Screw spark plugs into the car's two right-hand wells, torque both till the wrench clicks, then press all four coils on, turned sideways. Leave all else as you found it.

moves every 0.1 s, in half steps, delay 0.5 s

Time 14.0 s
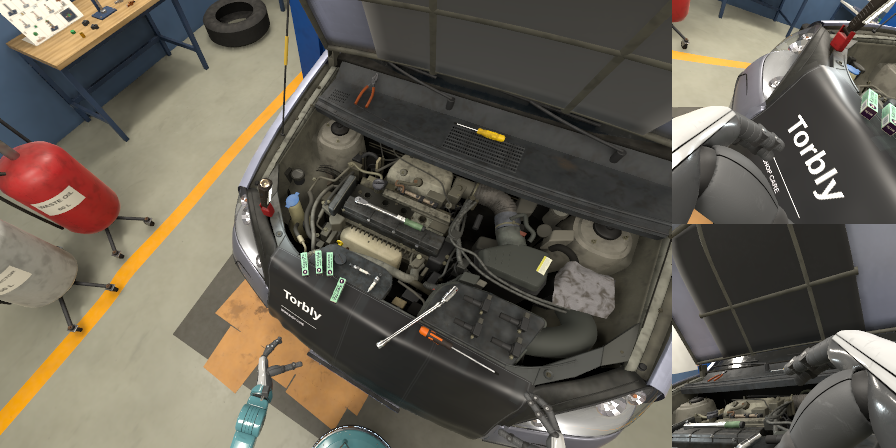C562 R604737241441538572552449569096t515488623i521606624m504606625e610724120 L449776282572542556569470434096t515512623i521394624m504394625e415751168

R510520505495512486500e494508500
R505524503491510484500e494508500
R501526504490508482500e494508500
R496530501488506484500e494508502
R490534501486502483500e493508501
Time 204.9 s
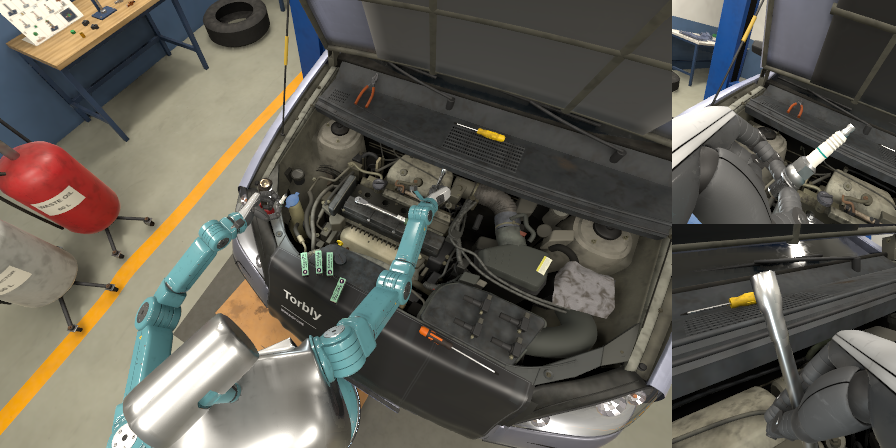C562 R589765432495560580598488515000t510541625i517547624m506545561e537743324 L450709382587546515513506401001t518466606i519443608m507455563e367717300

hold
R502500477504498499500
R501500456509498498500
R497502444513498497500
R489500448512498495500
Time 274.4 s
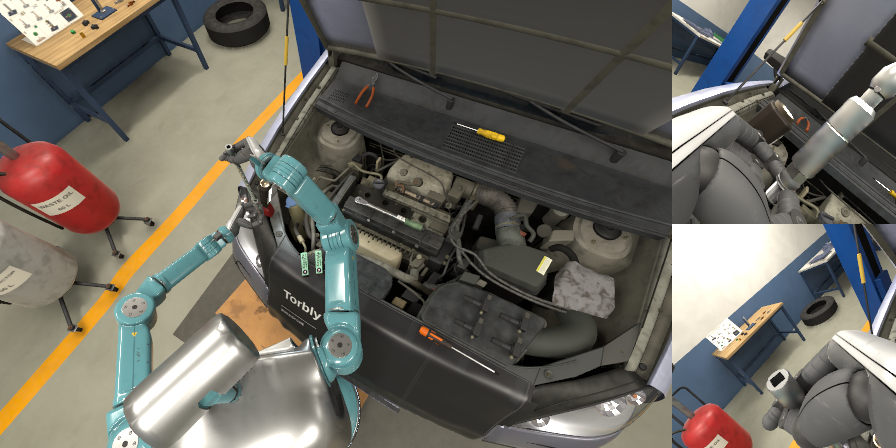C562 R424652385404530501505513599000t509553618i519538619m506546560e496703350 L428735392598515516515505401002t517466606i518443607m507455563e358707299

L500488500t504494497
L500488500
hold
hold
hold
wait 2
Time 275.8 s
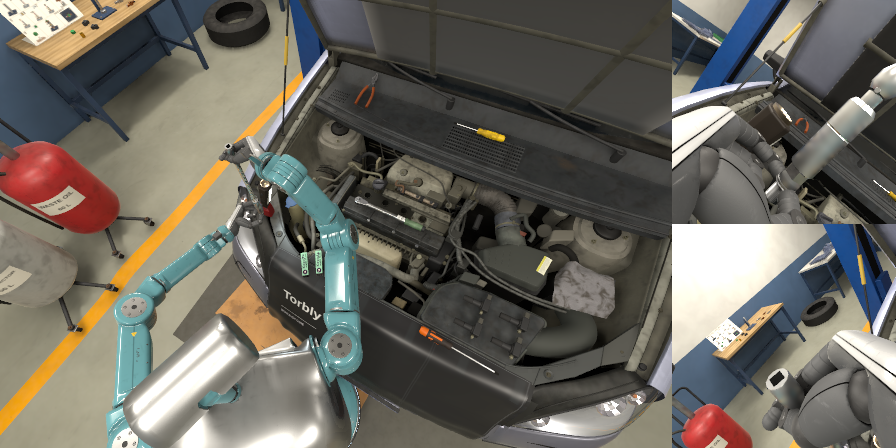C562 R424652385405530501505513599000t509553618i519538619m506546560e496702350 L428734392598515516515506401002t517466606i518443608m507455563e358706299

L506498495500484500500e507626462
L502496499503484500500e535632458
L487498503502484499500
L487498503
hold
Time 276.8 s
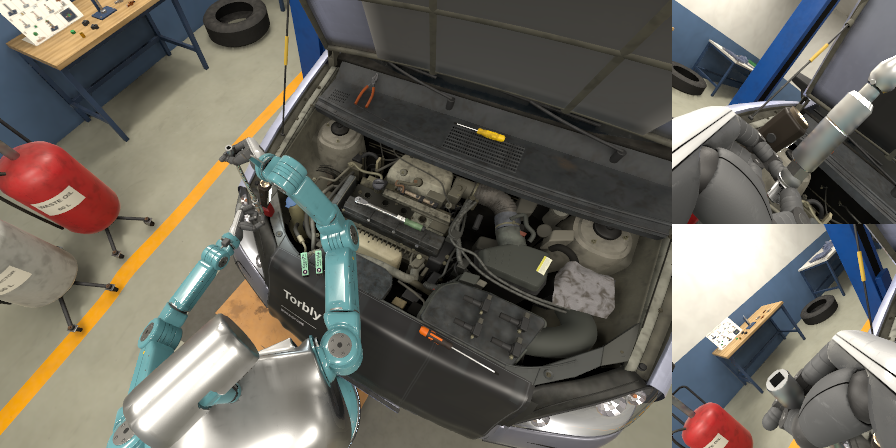C562 R424653385404529501505513599000t509553618i519538619m506546561e496703350 L428736392592514535535506407002t519466606i518443607m507455563e360738289

hold
L500496500
L500492500
L502488499
L502486499
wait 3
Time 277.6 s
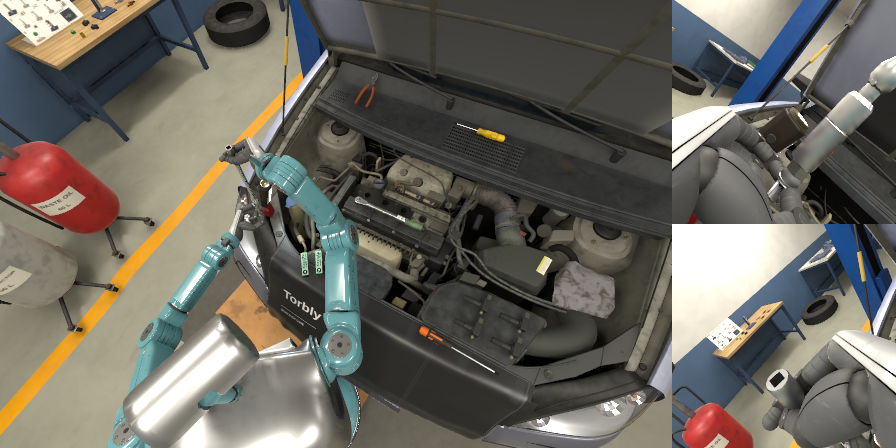C562 R424653385404529501505513599000t509553618i519538619m506546561e496703350 L428736392592514535535506407002t519466606i518443607m507455563e360738289

hold
hold
Lt499494498
hold
hold
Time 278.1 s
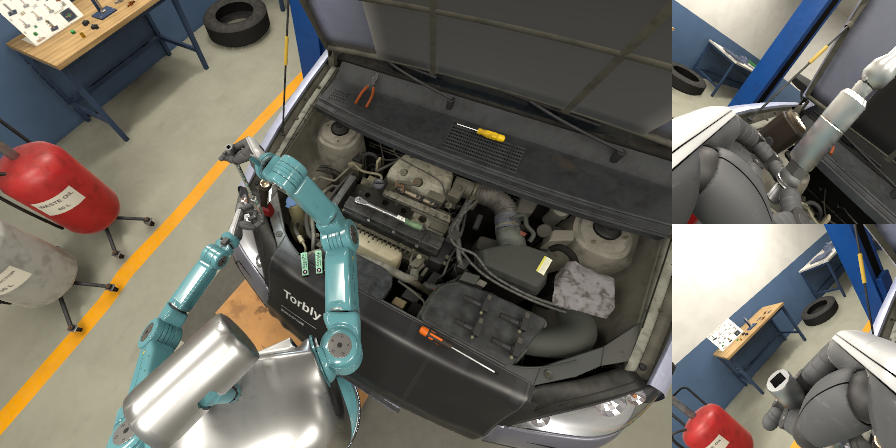C562 R424652385404529501505513599000t509553618i519538618m506546561e496703350 L428734392592514536535506407002t519466606i518443608m507455563e360738289

R502500499 L499498498501500502500
R502498496
R505496493 L500498500503498503500
R508494491 L500500500504498505500
R509494489 L502500499504500505500
R509492486
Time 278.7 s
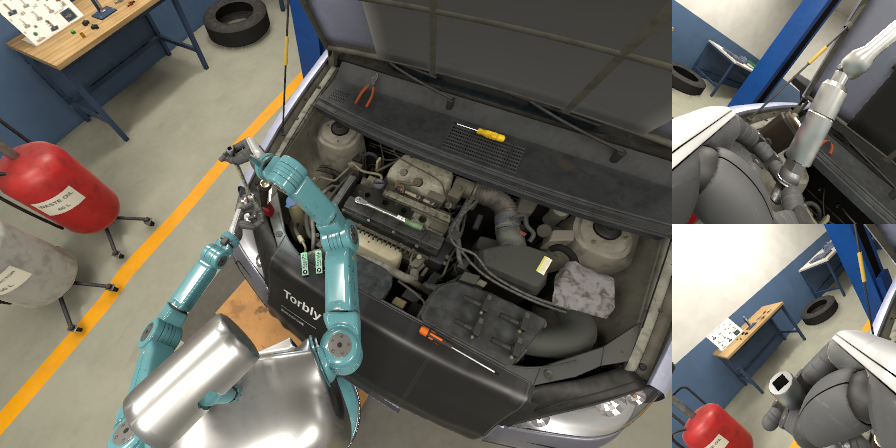C562 R424653385404529501505513599000t508553618i519538618m506546561e496703350 L428734392593513535535506406002t520466606i518442608m507455563e360738289

R508492488 L498500501504500502500
R509490489 L498502501505500503500
R506492492 Lt498497499i501505497
R505494493 Lt498499499i501503498
Lm500500501
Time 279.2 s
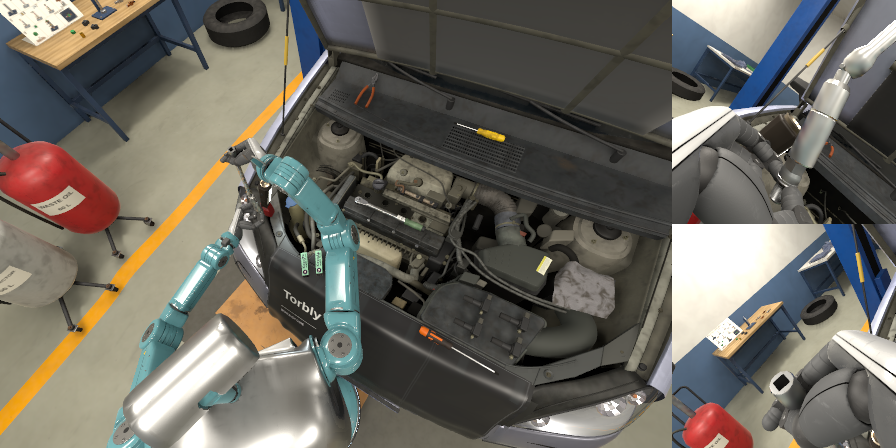C562 R426652383404529501505513599000t508553618i519538618m506546561e497703350 L428734392592515536535509407002t520466606i518443608m507455563e360739288

Lt499497499i501504498
hold
Lt499496498i500505497m500500499
Rt510526483i503486491 Lt500495497i501506497
Lt500494497
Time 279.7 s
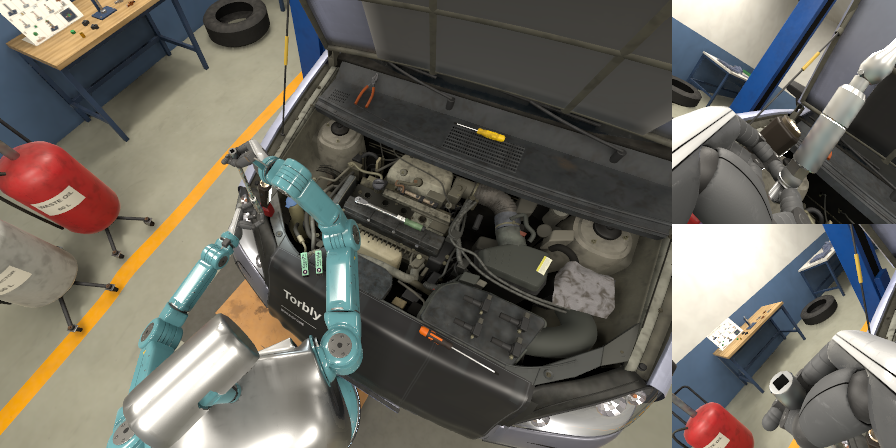C562 R427651381404529501505513599000t508553618i519538618m506546561e497702350 L428733393592515537535512407002t519466607i519443607m507455563e360738289

Li501506497
hold
R502496499
R503496497499500496500 L500500497501500502500
R505498496496500493500
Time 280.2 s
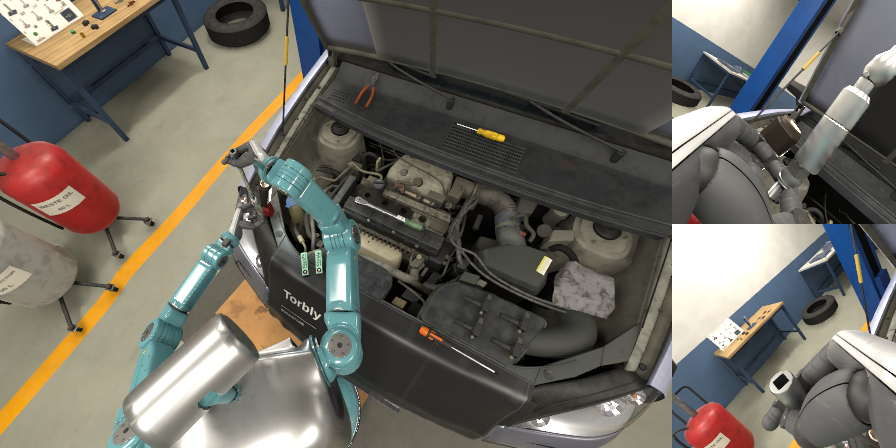C562 R427651381404529501505513599000t508554617i519538618m506546561e497702350 L428734393592515537535512407002t519466606i519443607m507455563e360738289

R506500492495500488500 L500502500501500502500
R508500491494500487500 L498502501503500503500
R506500492494500487500
R506498495496500490500
R503498497498500494500 L502502499503500500500
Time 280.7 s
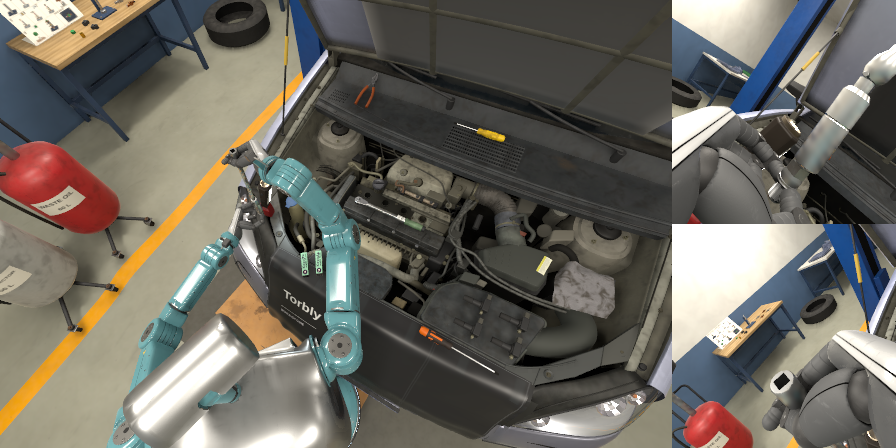C562 R427651381405530500505514599000t508554617i519538619m506546561e497702350 L428733392592516537535513407002t519466606i519443607m507455563e360739289

R503498497
L500502500500500500500
hold
hold
R502498499
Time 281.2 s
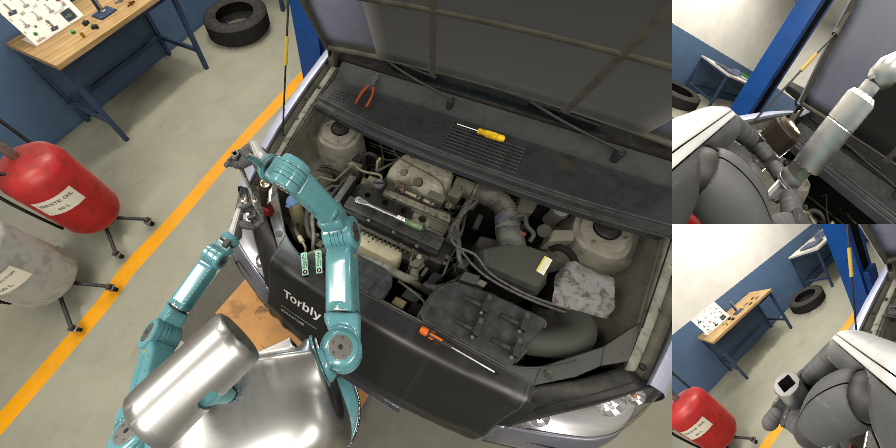C562 R429651379408539499506518598000t508554617i519538618m506546562e497697350 L428733392592516537535515407002t519466606i519443607m507455563e360738289

R503498497499500496500 L500502500501500502500
R506500495498500494500
R509500492498500494500e517486498 L500500500503500503500
R509500492498500494500e520484498
R509500492496500493500t511524484i503486490e514482498 L500500500503500503500
R508502493e514484498
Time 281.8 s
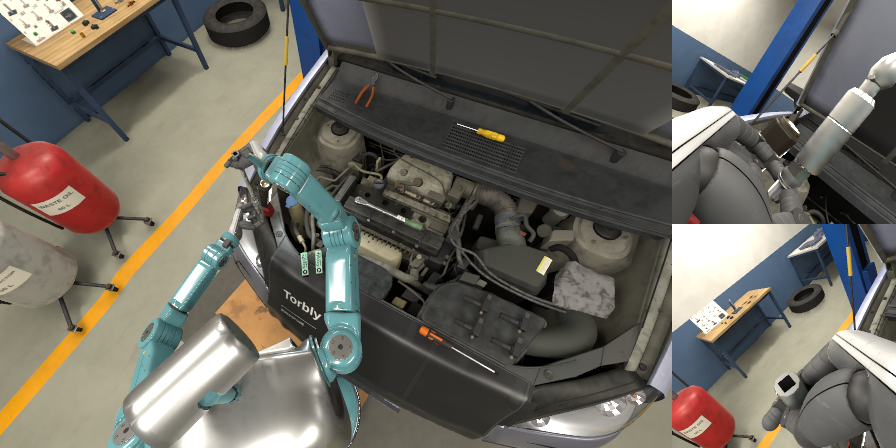C562 R429651379408539499506519598000t508555617i519538618m506546562e497697350 L428734392591516537535515407002t519466606i519443607m507455563e360738289

R503500495497500497500e514488498
Ri503488492e511488498
hold
R502498499500500497500
hold
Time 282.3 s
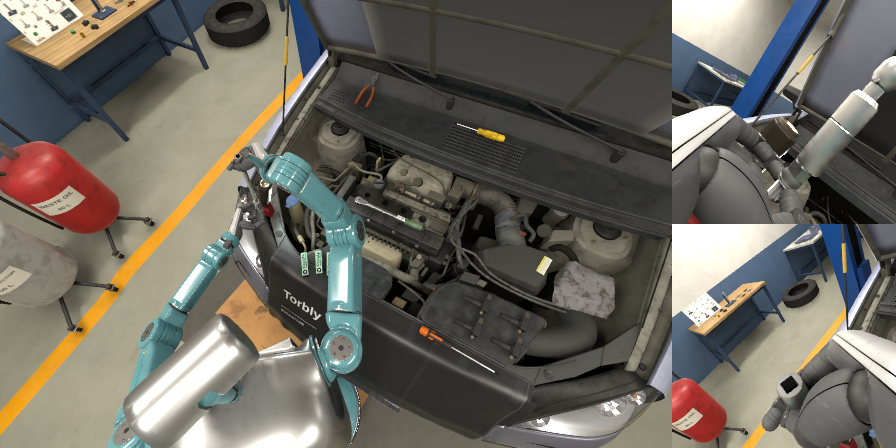C562 R431652377410543497507521598000t508555617i520537618m506546562e500694350 L428734393591518537534518408002t518466606i519443607m507455563e360738289

hold
L502496499
L500492497
L502488496
L502488499t500496498i501504499
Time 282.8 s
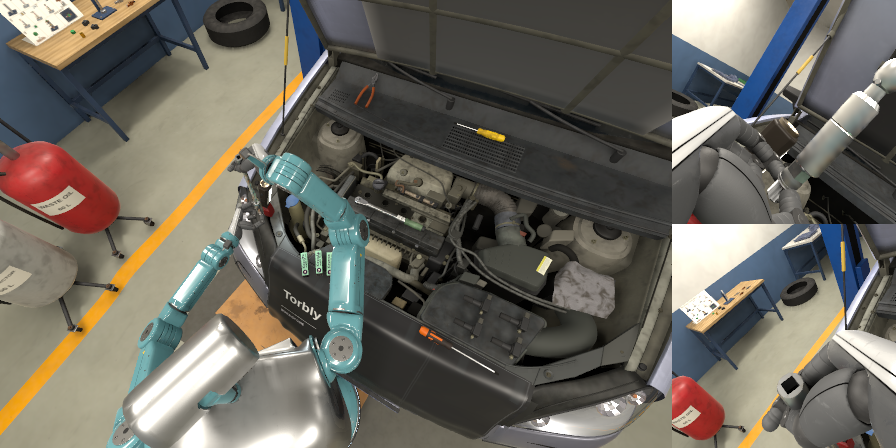C562 R431653376410544497507521597000t508555617i520537617m506546562e503693350 L428734392591518537534518408002t518466606i519443607m507455563e360738289

L502490499t500497498i501503499
Lt501496498i501504498
L502494499i501505497
Lt501495497i501506496
Lt501494497i501507497
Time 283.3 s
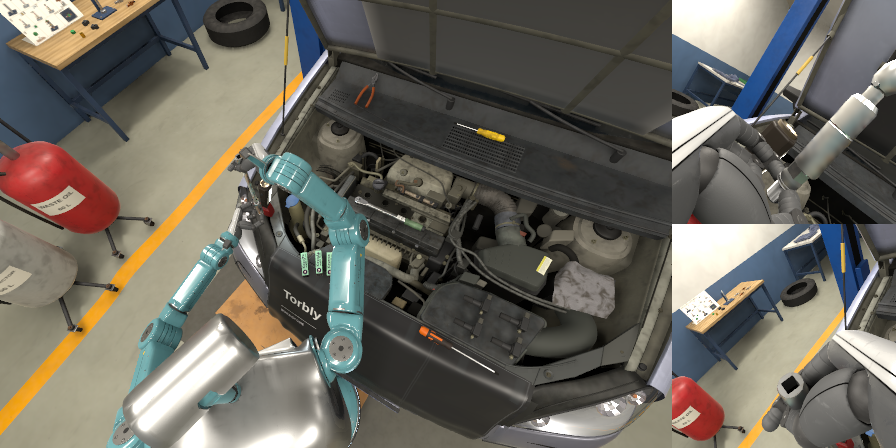C562 R431652376410544498508521598000t508555617i520537617m506546561e503692350 L428733392591518537534518408002t517466606i519443607m507455563e360738288

hold
Lt502494497
hold
L500496500
hold
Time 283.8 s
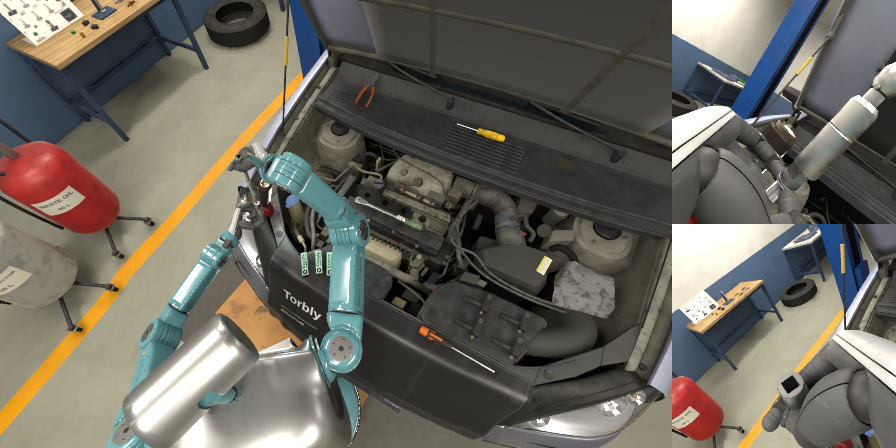C562 R432652376411545498508521598000t509555617i520537617m506546561e503692350 L428732392591518537534518408002t517466606i519443607m507455563e360739288

R497504503498500501500
R495502504500500503500
R492502507501500504500 L500496500499500498500
R489500509502500506500 L500498500497500497500
R486500512504500507500 L500498500495500497500
R488500513505500509500 L502498499495500497500
R488500513505500509500 L502498499495500497500
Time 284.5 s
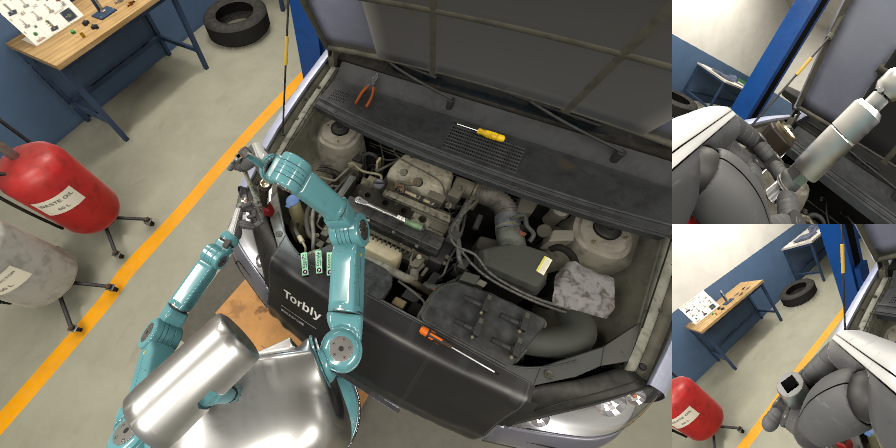C562 R432652376410544498508521598000t509555617i520537617m506546561e503692350 L428732392591518537534518408001t516466606i519443608m507455563e360738288

R488500511504500507500 L502498499495500497500
R489500509502500506500
R492500507502500506500
hold
hold
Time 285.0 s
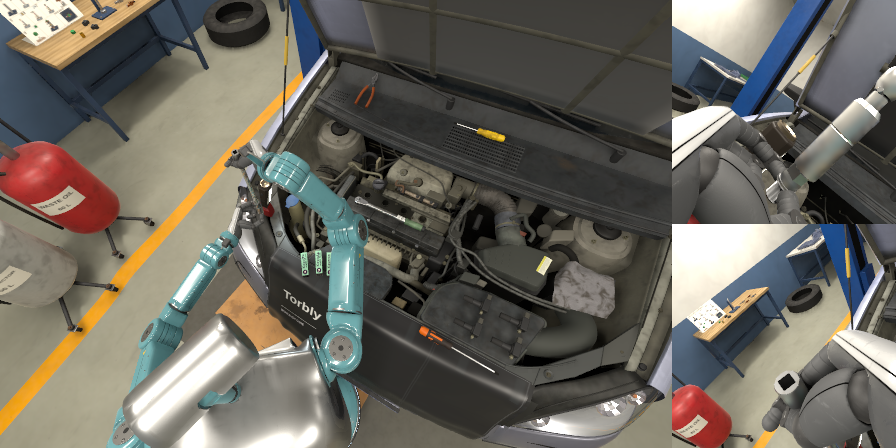C562 R429651379408540499507518598000t509555617i520537618m506546561e502694350 L428732392592516537535515407001t516466606i519443608m507455563e360739288

hold
hold
hold
L499494498
L499490498
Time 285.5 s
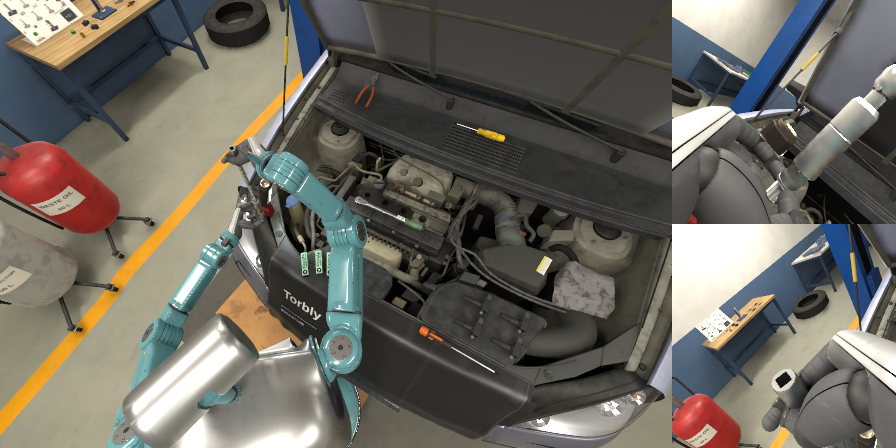C562 R427650381407536500506516599000t509555617i520537618m506546561e501695350 L429732392592516536535512407002t517466606i519443608m507455563e360739288

L502488499
L502486499
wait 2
Lt504494497
L500492500500500500500
hold
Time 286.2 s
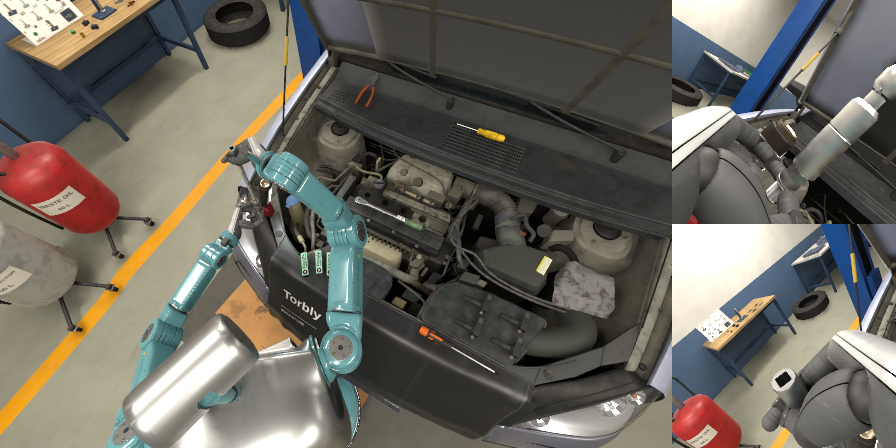C562 R427649381406535500506516599000t509555617i520537618m506546561e501695350 L428731392592516536535512407002t516466606i519443608m507455563e360739288

L502494499
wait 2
R495508504 L500494500
R494506505500500503500 L500494500499500498500
R491502508
R488500511500500506500 L500496500496500498500
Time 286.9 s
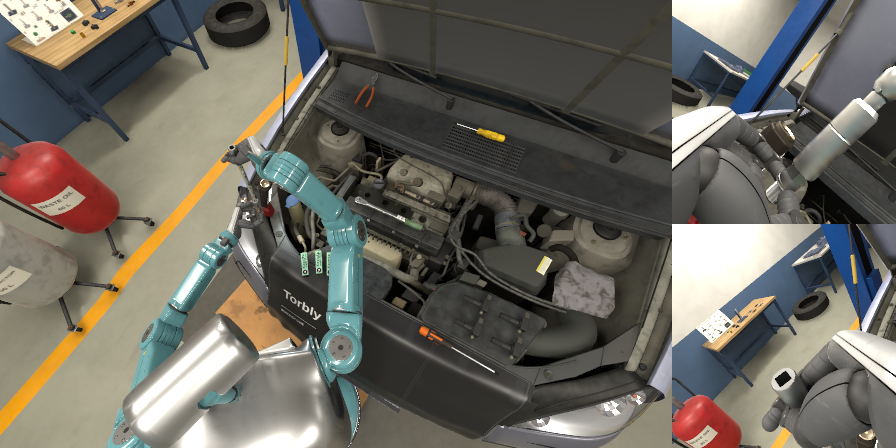C562 R428649381407535500506515599000t509555617i520537618m506546560e501695350 L429730392592515536535511407002t516466606i519443608m507455563e360739288

R488498511501500507500 L500496500494500500500
R489498512502500506500 L500498500494500500500
R492498509
R494500505501500504500 L499500498497500500500
hold
R497502500
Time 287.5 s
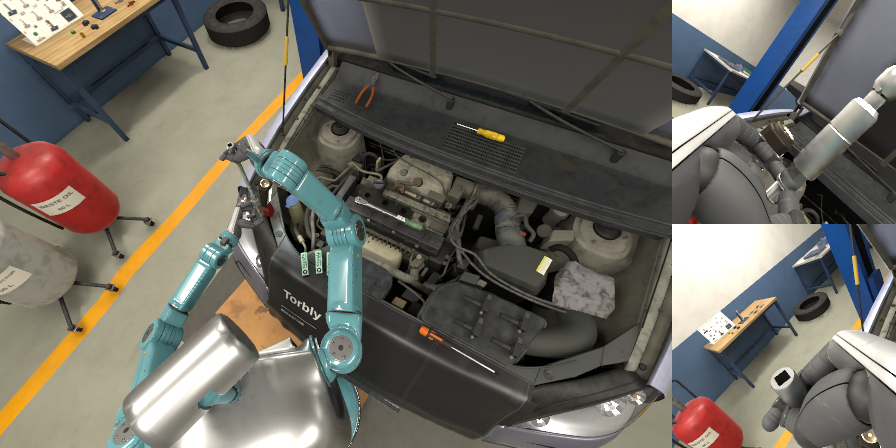C562 R426648382406534501506515599000t509555617i520537618m506546560e500695350 L429730392592514536535510407002t517466606i519443608m507455563e360739288

Rt511525483
L500500500
hold
hold
L500494500
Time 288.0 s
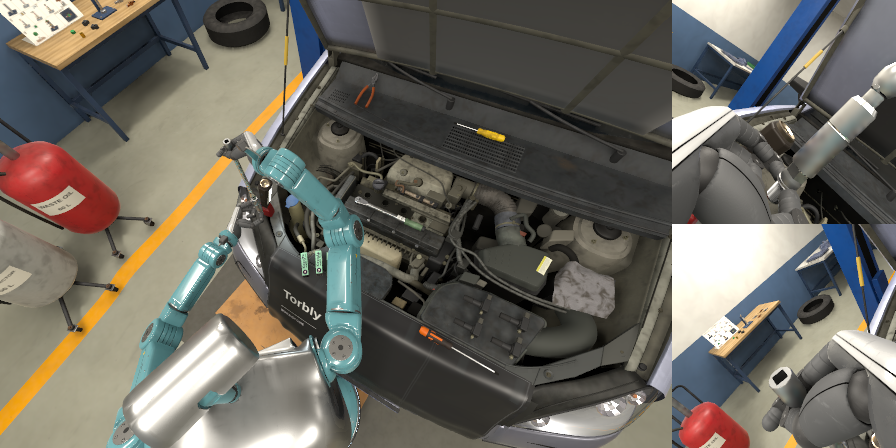C562 R425647384405531501506514599000t509554617i520537618m506546560e499695350 L429730392592514536535507407002t518466606i519443608m507455563e360739289

L502490499
L502488499
L502490499
hold
L500494500
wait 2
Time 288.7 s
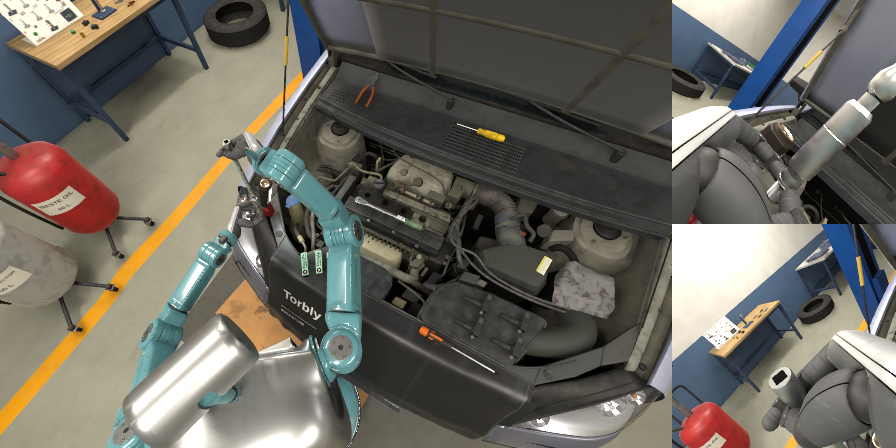C562 R425647384405531501506514599000t509555617i519537618m506546560e499695350 L429729392592514536535507407002t518466606i519443608m507455563e360738289

hold
L500494497
L500490497
hold
L500496500
hold
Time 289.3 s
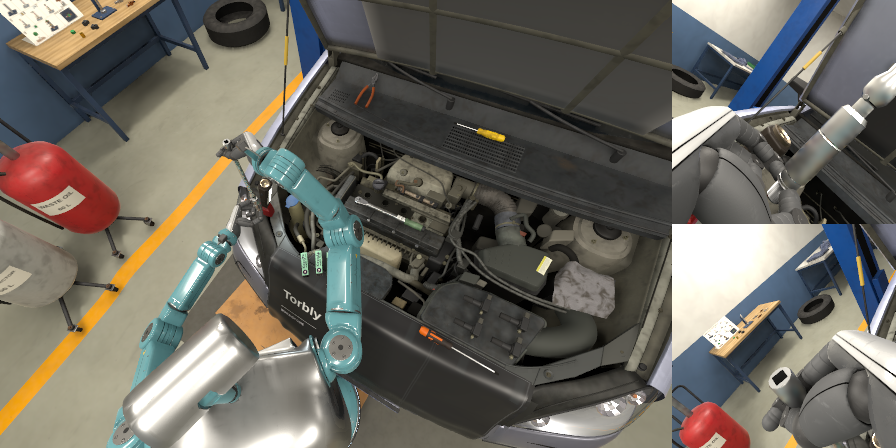C562 R425647384405531501506514599000t509555617i519537618m506546560e499695350 L429728392592515536535507407002t518466606i519443608m507455563e361738289

hold
hold
L500494500
L502490499
L502490499
hold
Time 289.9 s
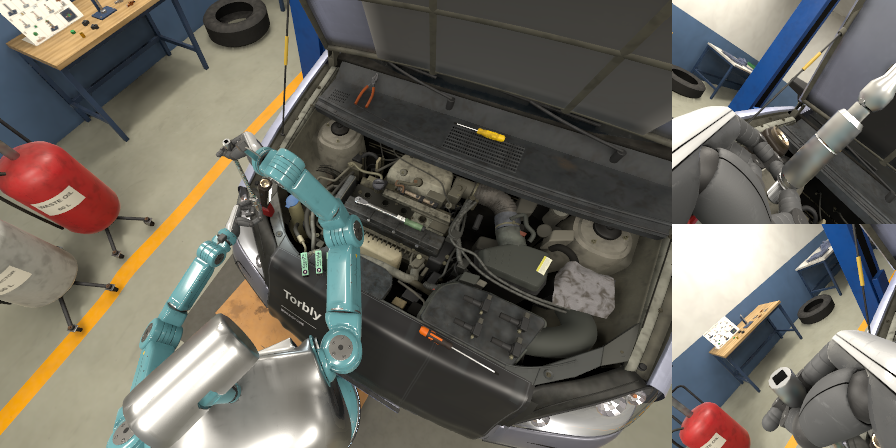C562 R425647384405531501506514599000t509555617i520537618m506546560e499695350 L429727391592514536535507407002t518466606i519443608m507455563e360738289

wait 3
L500500500
L500504500
L500510500
L498510501
L498508501
R500498500
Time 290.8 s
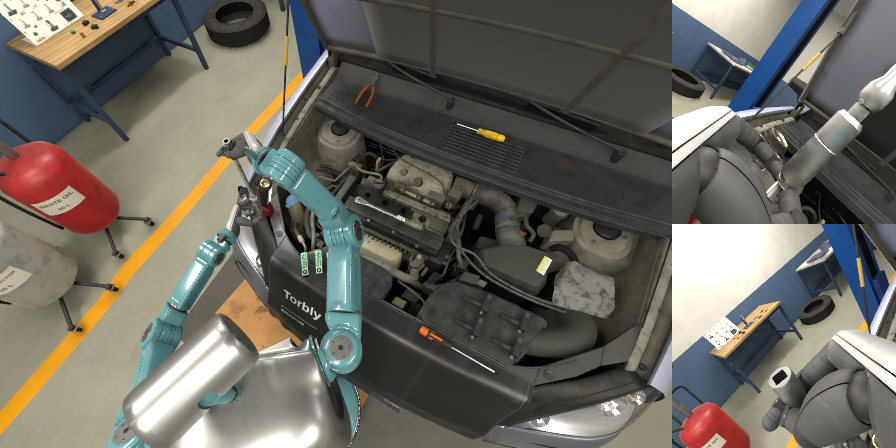C562 R425647384405531501506514599000t509554617i520537618m506546560e499695350 L429726391592514536535507407002t517466606i519443608m507455563e361738289

Lt502495498i501505496
Lt501498499i500503498
hold
Li500502499m500500501
Lm500500502
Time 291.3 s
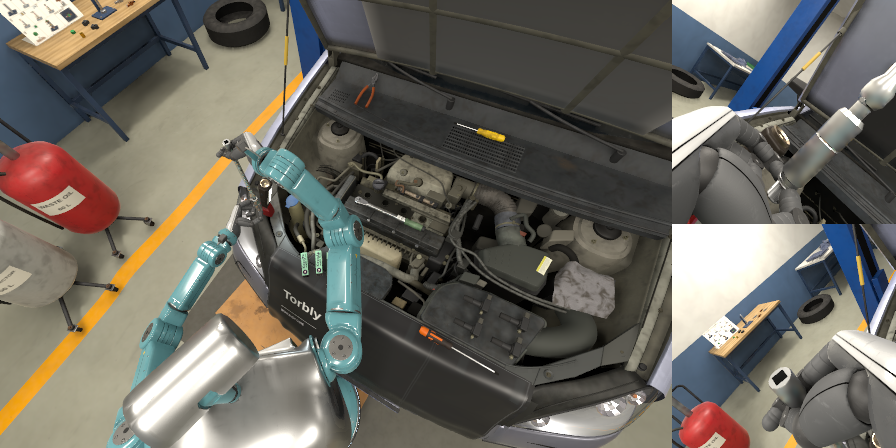C562 R424648384405531501506515599000t509555617i519537618m506546560e499696350 L429727392592514536535507407002t518466606i519443608m507455563e361738289

Lt500498499
Lt500499499
Lt500499500i500501500m500500499
Lt500501500i500499500
Lt500502500
Lt500502500i500498500
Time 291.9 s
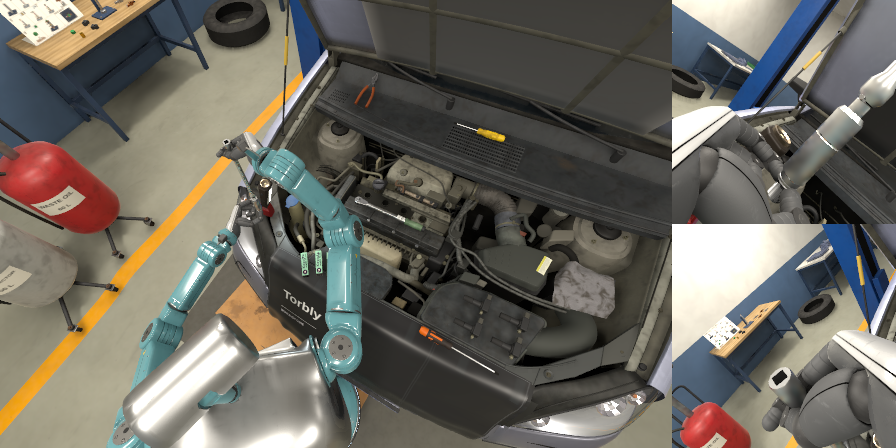C562 R424648384405531501506515599000t509555617i519537618m506546560e499696350 L429728392592515536535507407002t519466606i518443607m507455564e361738289

Lt500503500i500498500
Lt500505500i499493500m500500502
Lt499507500i499491500
Li499492500m500500506
Lm500500506
Lm500500506
Lm500501505
hold
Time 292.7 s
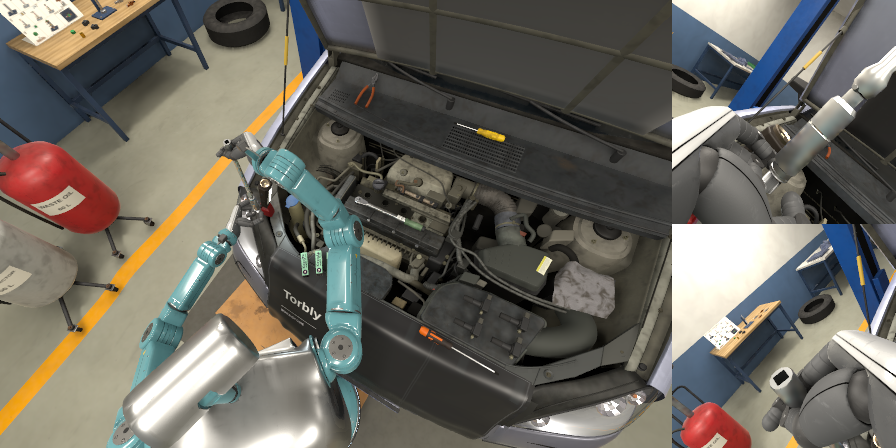C562 R424648384405531501506514599000t509555617i520537618m506546560e499696350 L429728392592515536535507407009t518471607i518438608m507455564e361738289

hold
hold
hold
hold
hold
